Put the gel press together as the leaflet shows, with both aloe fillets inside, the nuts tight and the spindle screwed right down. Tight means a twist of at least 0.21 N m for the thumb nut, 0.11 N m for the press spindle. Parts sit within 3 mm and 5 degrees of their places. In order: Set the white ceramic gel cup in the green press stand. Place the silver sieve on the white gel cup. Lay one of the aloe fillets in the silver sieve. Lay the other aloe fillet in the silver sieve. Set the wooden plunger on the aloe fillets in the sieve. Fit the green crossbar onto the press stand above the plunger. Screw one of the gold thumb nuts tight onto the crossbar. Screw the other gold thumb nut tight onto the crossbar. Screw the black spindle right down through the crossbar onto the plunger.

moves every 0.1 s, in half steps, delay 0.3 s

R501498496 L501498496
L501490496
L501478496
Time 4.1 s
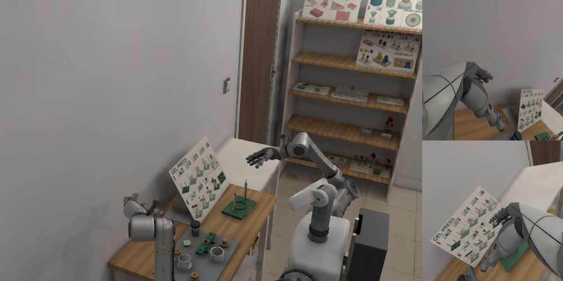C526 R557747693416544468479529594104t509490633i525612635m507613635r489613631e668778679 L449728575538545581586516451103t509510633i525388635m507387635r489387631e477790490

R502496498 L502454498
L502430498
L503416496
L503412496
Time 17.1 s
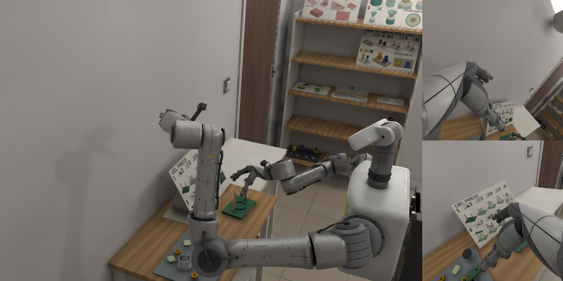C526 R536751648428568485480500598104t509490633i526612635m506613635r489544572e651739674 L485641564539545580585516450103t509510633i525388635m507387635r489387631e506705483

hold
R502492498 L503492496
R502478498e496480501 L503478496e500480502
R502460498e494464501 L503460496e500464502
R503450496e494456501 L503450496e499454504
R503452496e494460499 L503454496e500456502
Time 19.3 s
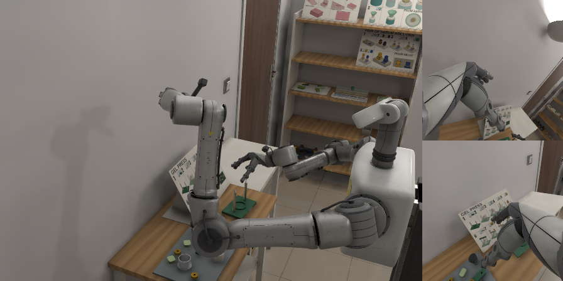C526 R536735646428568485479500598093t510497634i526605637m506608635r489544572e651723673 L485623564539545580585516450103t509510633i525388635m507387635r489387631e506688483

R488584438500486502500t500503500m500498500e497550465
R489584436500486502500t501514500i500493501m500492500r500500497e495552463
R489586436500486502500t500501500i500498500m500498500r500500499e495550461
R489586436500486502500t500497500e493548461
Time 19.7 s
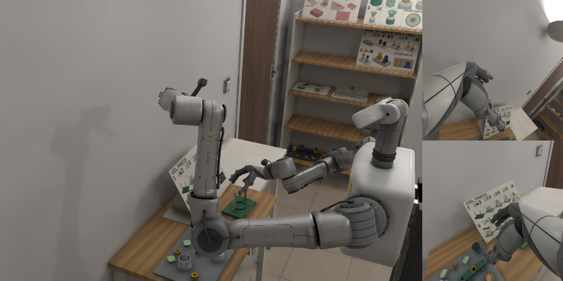C526 R534748637429567479471500596077t511505634i526598635m506599635r489544572e650731668 L485623564539545580585516450103t509510633i525388635m507387635r489387631e506688483

R489586436498486500500r500500502e493544461
R488586438498484500500r500500501e491542460 L502498498
R486584438500484502500e491538460
R488582442500486502500e489536460
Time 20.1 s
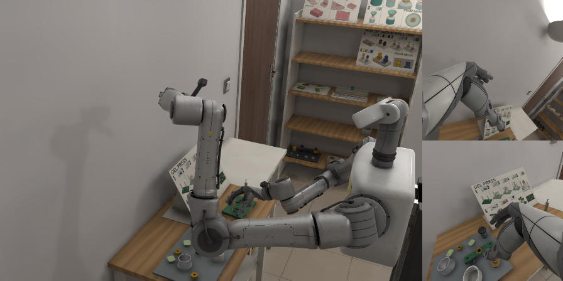C526 R531766623431567472462500593068t512510634i526594635m506594635r489544570e650742660 L485623564539545580585516450103t509510633i525388635m507387635r489387631e507688483

R491570448498488500500e489530464
R494558459498490500500e490524470
R496540471e491516481
R499524482500496502500e492510487
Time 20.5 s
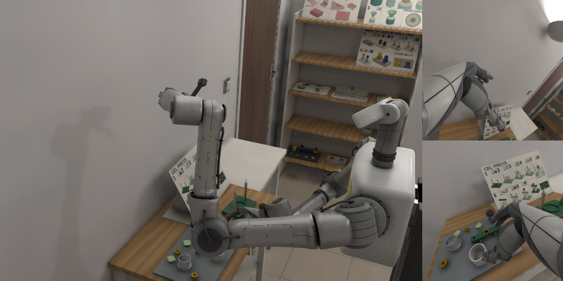C526 R529784610434566464452500588072t511507634i526595635m506595635r489544571e648751651 L485623564539545580585516450103t509510633i525388635m507387635r489387631e507687483

R499510492
hold
hold
hold
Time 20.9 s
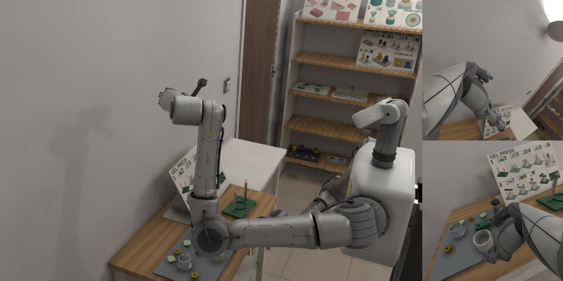C526 R527794603436566461448500585072t511507634i526595635m506595635r489544571e647755646 L485623564539545580585516450103t509510633i525388635m507387635r489387631e507688483

R502498498
hold
R496502499
R488508500
R476518501
R468524500
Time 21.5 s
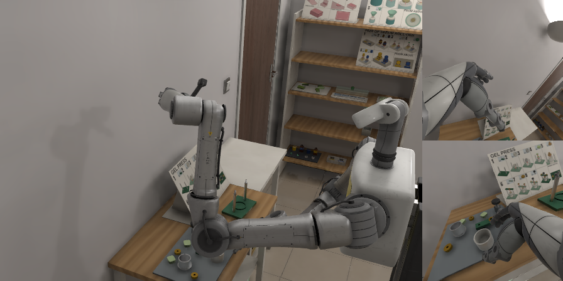C526 R527795603436566460447500585072t511507634i526595635m506595635r489544571e647755646 L485623564539545580585516450103t509510633i525388635m507387635r489387631e507688483

R466528495
R471528492500500498500
R477522489e470506484
R483516490t500501500i500498500m500498500e474504486
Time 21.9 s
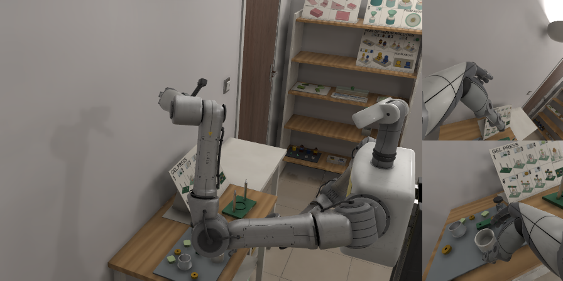C526 R521799602436566460447500585072t511507634i526595635m506595635r489544571e643756644 L485623564539545580585516450103t509510633i525388635m507387635r489387631e507688483

R489510492t501505500i500494500m500495500e481504489
R497506495t501508500i500491500m500491500e489504492
R500502498t502511500i500489500m500490500e492502497
Rt502510500i500495500m500495500
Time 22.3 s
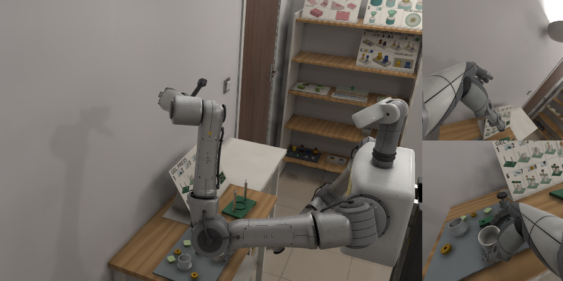C526 R516804600437566460447501585071t511507634i526594635m506594635r489544571e638758640 L485623564539545580585516450103t509510633i525388635m507387635r489387631e507688483

Rt501503500i500495500m500495500
Ri500498500m500498500
Rt500509499i499495500m500495499r500500497
Rt501517498i499493499m500493498
Rt501517498r500500497
Rt501518497i499490499m500490498r500500497
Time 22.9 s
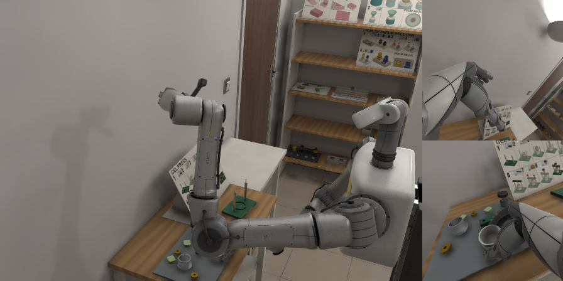C526 R516805600437566460447501585054t513515634i526584635m506585636r489544571e637759639 L485623564539545580585516450103t509510633i525388635m507387635r489387631e506688483

R502494500t501518497r500500497
R502488500t501518497r500500497
R502476500t501518497r500501497
R502466498t501518497r500501497
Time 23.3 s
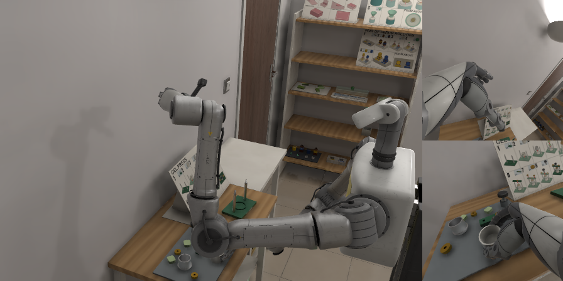C526 R516805600437566460447501585052t513516634i525584635m506585635r489544567e637759639 L485623564539545580585516450103t509510633i525388635m507387635r489387631e507688483

R500462498t501518497r500501497
R500464500t501518497r500501497e490488515
R502476500t501518497e490490511
Rt501518497r500501498e493496505
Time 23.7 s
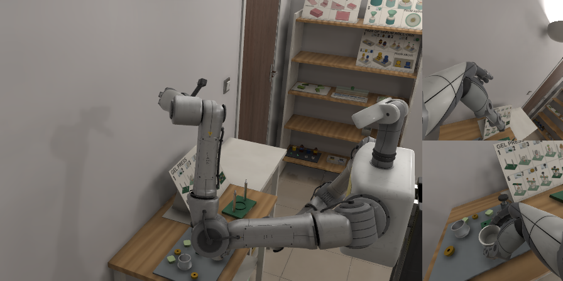C526 R516800600437566460447501585051t513516634i525583636m507584635r489545563e637758640 L485623564539545580585516450103t509510633i525388635m507387635r489387631e506688483

R502498498t501518497r500501499
Rt501518497
R502498500t501518497
R507496509500504500500t501518497
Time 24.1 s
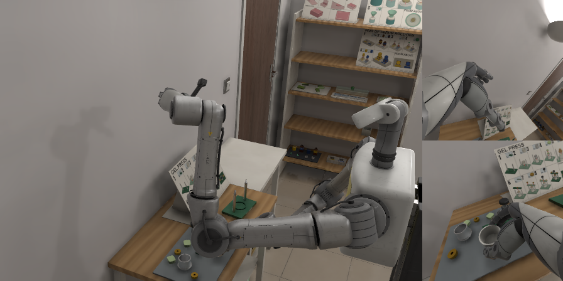C526 R516796600437566460447501585051t513516634i525583636m507584635r489546560e636756643 L485623564539545580585516450103t509510633i525388635m507387635r489387631e507688483

R515494520500508500500t501518497
R525490538500516500500t500518497
R535486555502522502500t500518497e529498508
R544484573502530502500t500518497e539496511
R551482586500534500500t500518497e543496510
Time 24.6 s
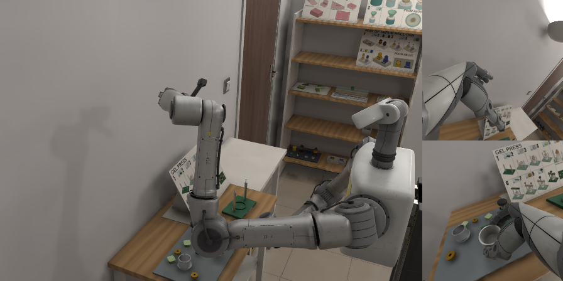C526 R517795602436567462450501586051t513516634i525583636m507584635r489546560e638756643 L485623564539545580585516450103t509510633i525388635m507387635r489387631e506688483

R554486592500536500500t500518497e546498506
R556488595500538500500t500518497e544498504
R556492595500538500500t500518497e540498504
R554494594502538500500t500518497e534498501
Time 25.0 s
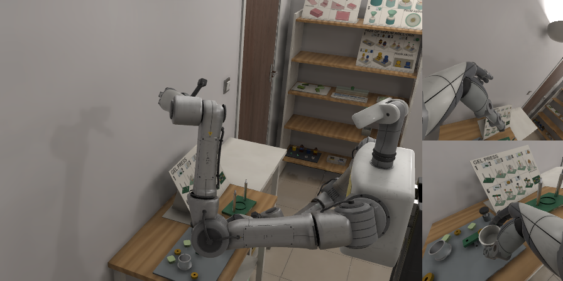C526 R525792617429566476468500595051t513516634i525583636m507584635r489546560e647756645 L485623564539545580585516450103t509510633i525388635m507387635r489387631e506688483

R554498594502538500500t500518497e533500495
R556498595502538500500t500518497e536514475
R556502595500540500500t500518497e530518472
R554506592500540500500t500518497e523522467
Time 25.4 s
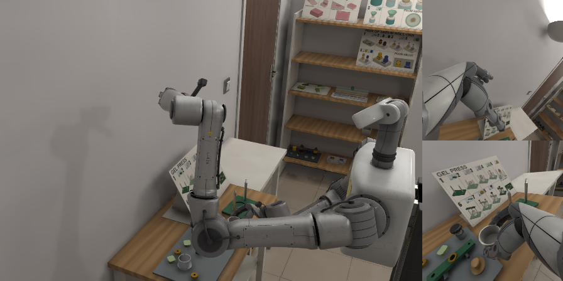C526 R536791638425566495494501600051t513516634i525583636m507584635r489546560e656755646 L485623564539545580585516450103t509510633i525388635m507387635r489387631e506688483

R554510594502540500500t500518497e515522464
R552514592502538500500t500518497e508516473
R544516589502536500500t500518497e498516473
R533516581500532500500t500518497e484520470
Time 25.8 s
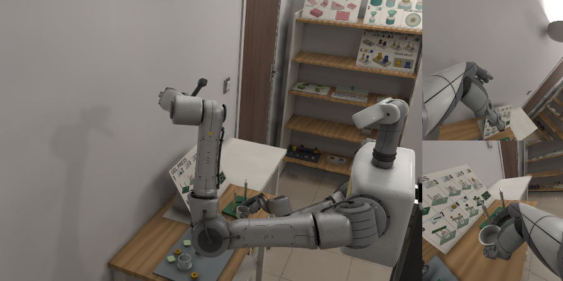C526 R547791659427566515521501598051t513516634i525583636m507584635r489546560e664757642 L485623564539545580585516450103t509510633i525388635m507387635r489387631e506688483

R517518569500526500500t500518497i500491498
R499518554502518500500t500518497
R480514540502510500500t500518497
R474512527t500518497i499492499
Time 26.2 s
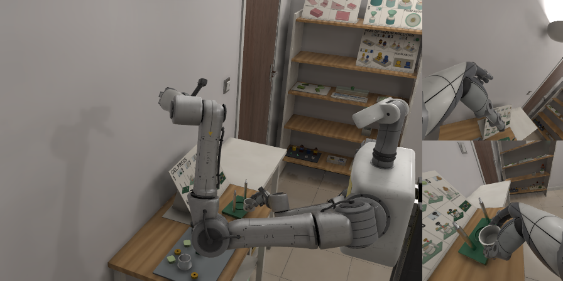C526 R556795679433566533544501590051t513516634i525583636m507584635r489546560e665761636 L485623565539545580585516450103t509510633i525388635m507387635r489387631e507688483

R475508517t500519497
R483504510t500519497
R491500505t500518497
Rt500518498
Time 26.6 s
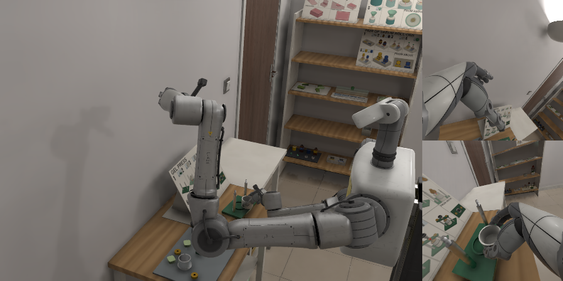C526 R553798689435566538552501586051t513516634i526583635m507584635r489546560e658762636 L485623565539545580585516450103t509510633i525388635m507387635r489387631e507688483

Rt500518498
Rt500518497
Rt500519497
R498498500t500518497
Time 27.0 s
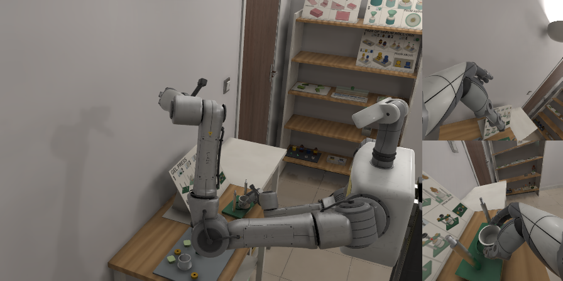C526 R551799690435566539552500586052t513516634i526583635m507584635r489546560e656762636 L485623564539545580585516450103t509510633i525388635m507387635r489387631e507688483

R491498505498500498500t500518497
R483498510t500518497e472494510
R478500511498500498500t500518497e468494512
R480502511498500498500t500518497e471496508
R487504508t500518497e475498505
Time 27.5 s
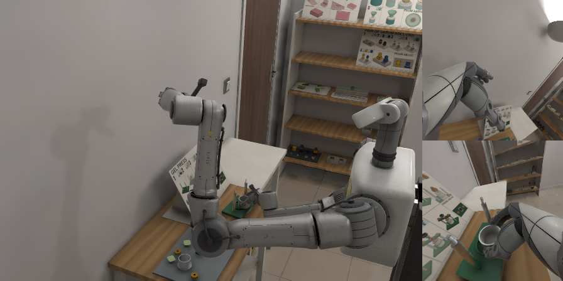C526 R550800691436566538552501586051t513516634i526583635m507584635r489546560e654762636 L485623564539545580585516450103t509510633i525388635m507387635r489387631e507688483

R493506505t500518497
R498510500t500518497
R500510498t500518497
R502506498t500518497
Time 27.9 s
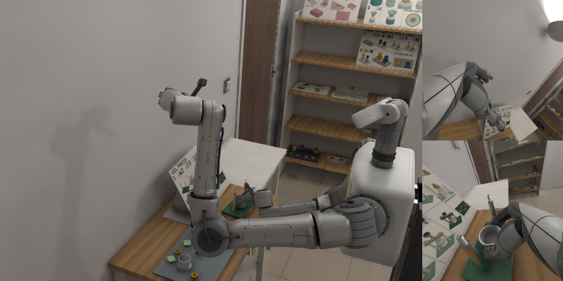C526 R545801693437568538552501585051t513516634i526583635m507584635r489546560e650761638 L485623565539545580585515450103t509510633i525388635m507387635r489387631e506688483

Rt500518497
R502500498t500518497
Rt500518497
Rt500518497
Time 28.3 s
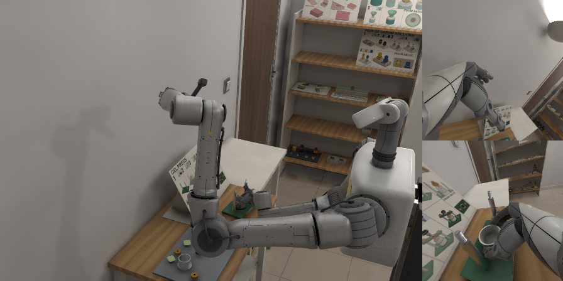C526 R545803694437568538552501586051t513516634i526583635m507584635r489546560e649761637 L485623564539545580585516450103t509510633i525388635m507387635r489387631e507688483

Rt500514498i499493499m500493498
Rt500505500i500498500m500498500
Rt500499500i500501500m500501500
hold
Rt500499500i500501500m500501500
Ri500501500m500501500
Rt500497500i500503500m500503500
Rt499496500i500505500m500504500r500499503
Rt500497500i499504500r500498506
R502498500t500499500i499504500r500498508
Rt500501500i499504500r500498507
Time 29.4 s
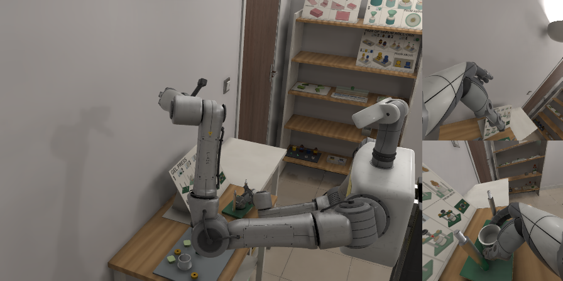C526 R545803694437568537552501586057t512513634i526586635m507587635r489546560e649761637 L485623564539545580585516450103t509510633i525388635m507387635r489387631e506688483

Ri500504500r500499505
Ri500505500m500501500
Rr500500502
R504496501i500505500m500501500
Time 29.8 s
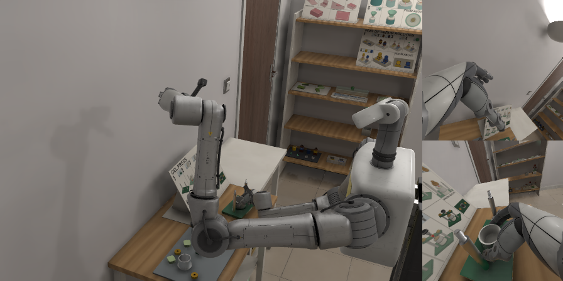C526 R545803693437568538552501586062t512511634i525588635m507589635r489544568e649761637 L485623564539545580585516450103t509510633i525388635m507387635r489387631e507688483

R508492499i500505500m500501500
R513488494i500505500
R520478487
R526470475i501504499
R524468457500496500500i500499500e529502496
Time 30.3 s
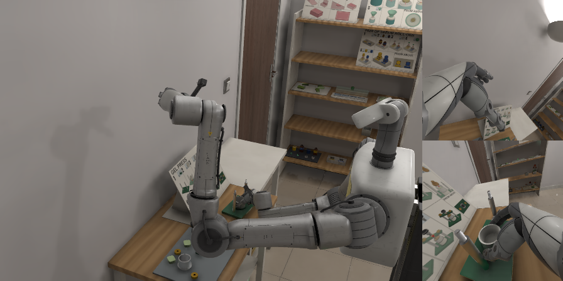C526 R545803693437568537552501586062t512512634i525589636m507590635r489543571e649761637 L485623564539545580585516450103t509510633i525388635m507387635r489387631e507688483

R519472438500492500500t500499500e529504492
R507478418502488500500i500498500e523510481
R497486405502486500500e514514474
R486492395500484502500i500499500e504516468
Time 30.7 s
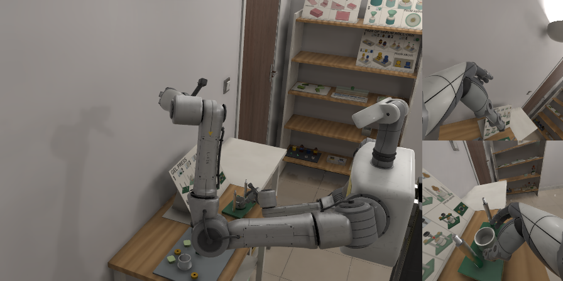C526 R550798688437568537551501586064t512512634i526594635m507591635r489543571e655762636 L485623565539545580585516450103t509510633i525388635m507387635r489387631e507688483

R481498390500482502500e498516467
R473498391502480502500e488516468
R466498394502482502500e480516469
R460498397500482502500e470516470
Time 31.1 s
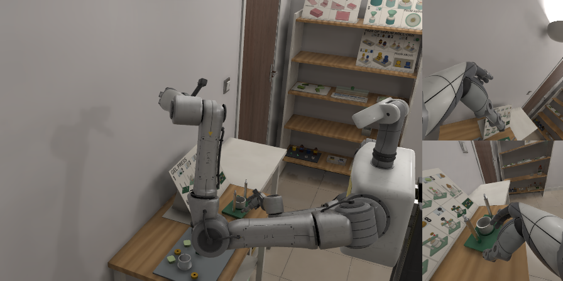C526 R550794669433568531543501590064t512511634i526592635m507591635r489543571e659764631 L485623564539545580585516450103t509510633i525388635m507387635r489387631e506688483

R453498401500482502500e464514469
R449498402500480502500e460512470
R447500402500480502500e456510470
R447498404500482502500e452508471
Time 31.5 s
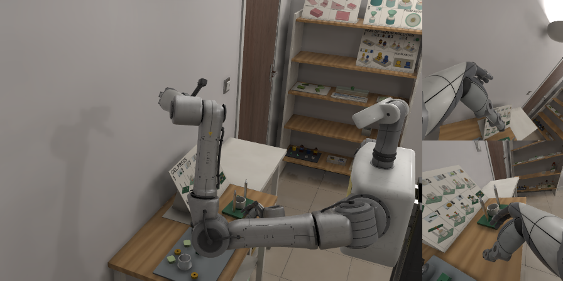C526 R543794646429567523531500595064t512511634i525591635m507591635r489543571e656768624 L485623564539545580585516450103t509510633i525388635m507387635r489387631e506688483

R444498407500482502500e448506471
R440498411499480504500e446504470
R435498412499480504500e442502470
R429498417500482502500e433498473
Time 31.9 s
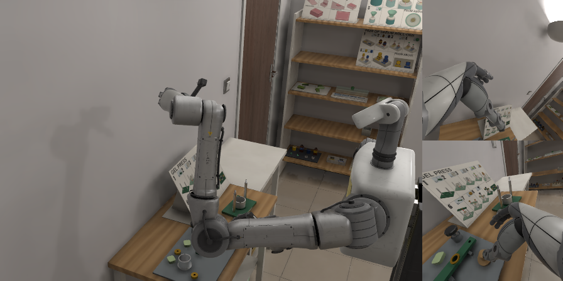C526 R531794625426566513518500598064t512511634i525591635m507591635r489543571e647770617 L485623564539545580585516450103t509510633i525388635m507387635r489387631e506688483

R424498423500482502500e427492474
R421498426500482502500e427488474
R423498431498482502500e429486474
R434496440498484502500e437486477
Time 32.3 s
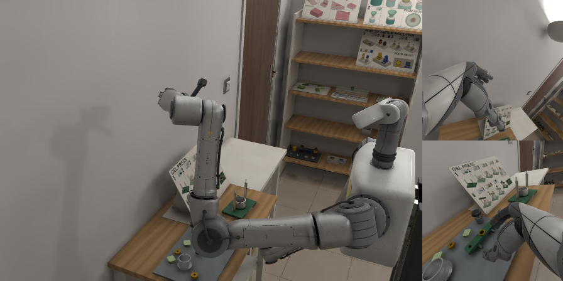C526 R517794606423564504505500600064t512511634i525591635m507591635r489543571e635771610 L485623564539545580585516450103t509510633i525388635m507387635r489387631e506688483

R444496452500486502500
R462498466500490502500
R479498479498492500500
R491496491498496500500
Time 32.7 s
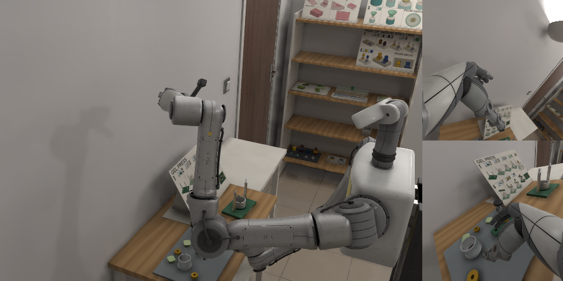C526 R501794591423563494493500600064t512511634i525591635m507591635r489543571e620768605 L485623564539545580585516450103t509510633i525388635m507387635r489387631e506688483

hold
hold
hold
hold
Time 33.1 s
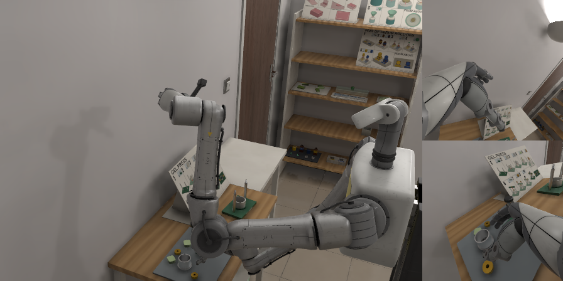C526 R494794585423563490487500599064t512511634i525591635m507591635r489543571e615767602 L485623564539545580585516450103t509510633i525388635m507387635r489387631e506688483

hold
R503500505
hold
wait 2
R497502504
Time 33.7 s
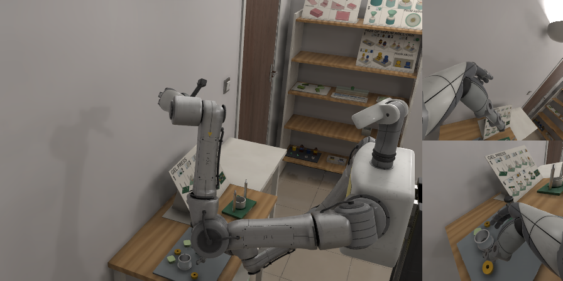C526 R495794586423563490487500599064t512511634i525591635m507591635r489543571e615767602 L485623564539545580585516450103t509510633i525388635m507387635r489387631e506688483

R489508507
R478514511
R472520514
R468522510
R469524504
